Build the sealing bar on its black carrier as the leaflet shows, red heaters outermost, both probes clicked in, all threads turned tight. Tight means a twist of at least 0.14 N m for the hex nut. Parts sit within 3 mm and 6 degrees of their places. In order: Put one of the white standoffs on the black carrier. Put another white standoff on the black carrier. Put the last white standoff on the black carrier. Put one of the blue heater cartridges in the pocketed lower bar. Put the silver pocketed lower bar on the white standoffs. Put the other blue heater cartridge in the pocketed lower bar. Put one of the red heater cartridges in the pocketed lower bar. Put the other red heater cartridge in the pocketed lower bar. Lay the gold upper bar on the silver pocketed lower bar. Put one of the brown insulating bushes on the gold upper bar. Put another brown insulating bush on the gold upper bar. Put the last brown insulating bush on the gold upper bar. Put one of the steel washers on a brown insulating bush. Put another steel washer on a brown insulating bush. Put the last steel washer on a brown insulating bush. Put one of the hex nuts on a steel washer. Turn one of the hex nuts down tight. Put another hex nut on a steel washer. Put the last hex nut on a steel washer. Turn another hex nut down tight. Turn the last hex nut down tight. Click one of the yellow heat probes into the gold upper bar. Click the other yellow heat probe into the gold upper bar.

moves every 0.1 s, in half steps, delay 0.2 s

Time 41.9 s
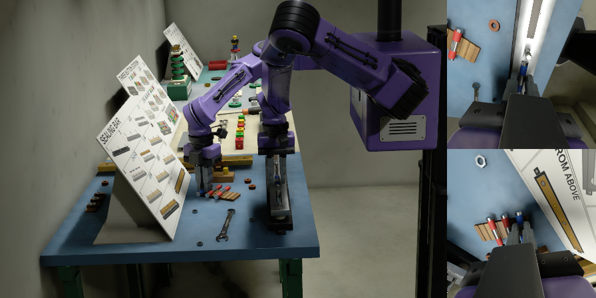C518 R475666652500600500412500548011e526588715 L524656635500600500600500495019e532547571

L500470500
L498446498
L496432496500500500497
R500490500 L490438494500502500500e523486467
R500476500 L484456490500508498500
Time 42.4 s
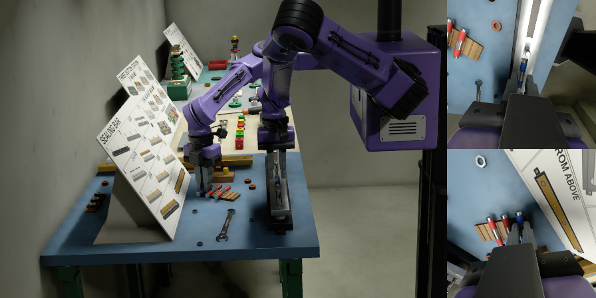C518 R475666652500600500412500548011e526588715 L524649635500600500600500495019e536543568

R502450502 L470470485500518498500
R510434504500498500500e505464520 L457474477498528500500
R534432509500492498500e507462534 L445476469498536500500
R562444514500484498500e511464550 L437478466500540500500
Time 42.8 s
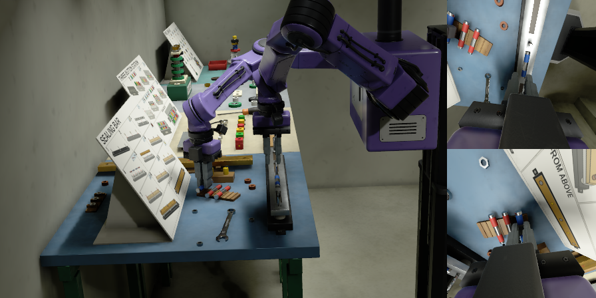C518 R475662652500600500412500548011e526585715 L521641633500600501599500490016e538543563

R587458520500476500500e518462564 L435480464500540500500
R601470523500472500500e522468567 L439484466500538502500
R609474525500472498500e524472563 L453488475498528502500
R613476525502472498500e526476559 L470492485498518500500
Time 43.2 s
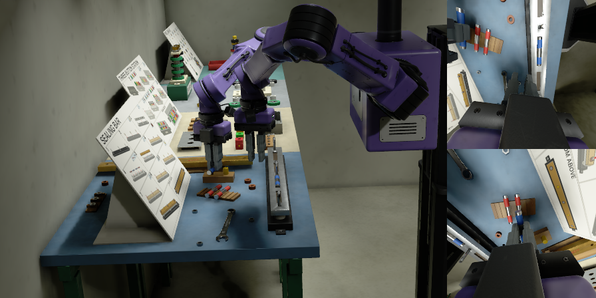C518 R487650655499600499407499537011e529576728 L508637626500600501593500462016e538550553

R613476527502472498500e527476555 L486494492
R611478527502472498500e529476553
R603478523500474498500e527482543
R591480520500476498500e523488533
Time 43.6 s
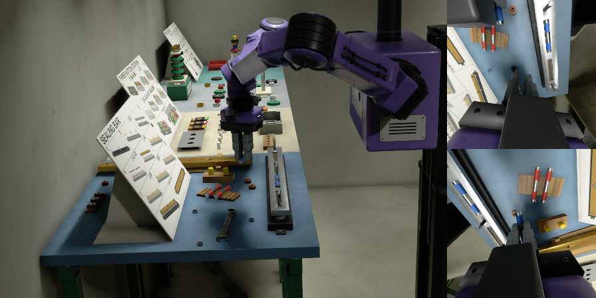C518 R506646659499600500402499522011e533572737 L503635623500600500588500452016e538551552

R566486516502482498500
R542492511502488498500
R520496505
hold
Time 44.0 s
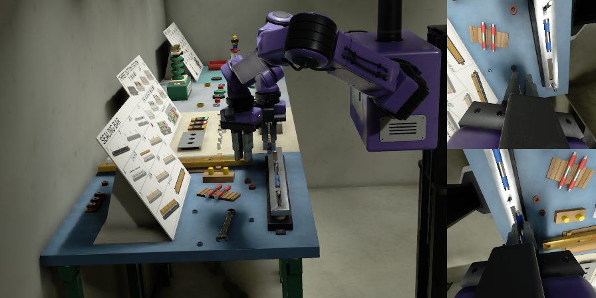C518 R523642663499600499400499506011e538569744 L503635623500600500588500452016e538551552

R502500500
hold
hold
R500510500
R502522500
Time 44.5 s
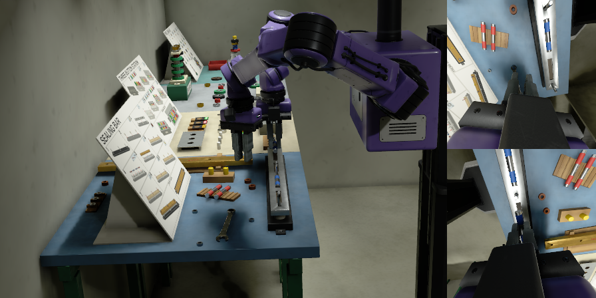C518 R526642664500600500400500504011e538569745 L503635623500600500588500452016e538551552

R502542500
R502556502500502498500
R502558502e490536498
R502548500e492532502
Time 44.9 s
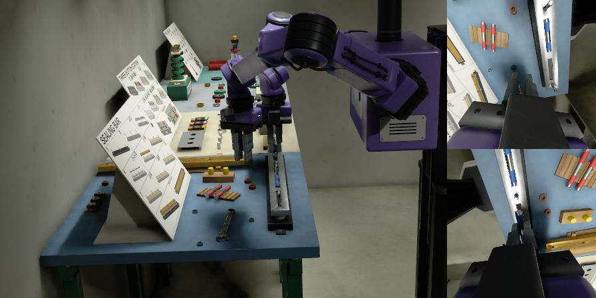C518 R526647664500600500400500504011e537572744 L503635623500600500588500452016e538551552

R502532500 L500500500
R500518500
R500510500
hold
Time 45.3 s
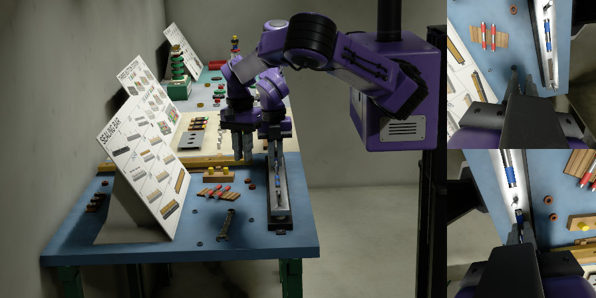C518 R526655664501600500400501505011e536576744 L503635623500600500588500452016e538551552

hold
R500500500500500500508
hold
hold
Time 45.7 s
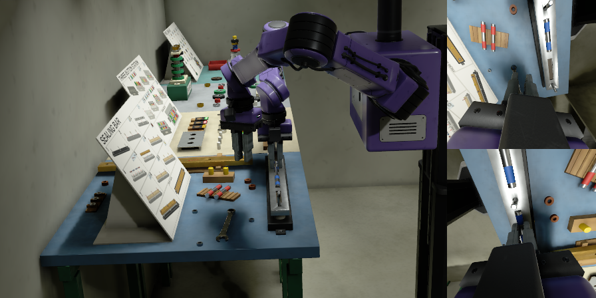C518 R526656664501600500400501505011e536577744 L503635623500600500588500452016e538551552

hold
R500486500 L500500492
R500470500 L500500482
R498446498 L497500464
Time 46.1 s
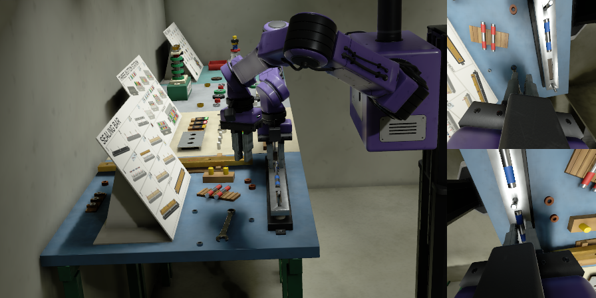C518 R526656664501600500400501505019e536576744 L503635622500600500588500452016e538551552

R492434496500500500497e510468506 L497500454500502502500
R476442491500506500500e504476496 L497500456
R458466485500514500500 L499500470
R427496476500522500500 L498500484
